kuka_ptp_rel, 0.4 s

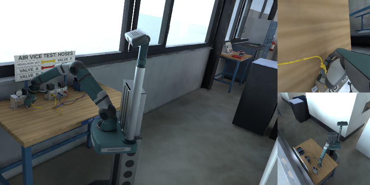R joints 35 39 85 32 -95, 567 -392 33, -3 -71 -71, 60 55 -58, 3, tips 18 33 106, 19 58 108, 7 45 63. Torso joints 544. Base. Camera 319 1305 861, -30 -88 -36, -95 27 15

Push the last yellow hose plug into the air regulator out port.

PTP_REL {A1 1.05, A2 3.01, A3 -6.24, A4 4.10, A5 -0.23}
GRIP(0.0)
SET_thumb({thumb_x -0.4, thumb_y 2.5, thumb_z -1.1})
SET_index({index_x 0.3, index_y -2.8, index_z -2.1})
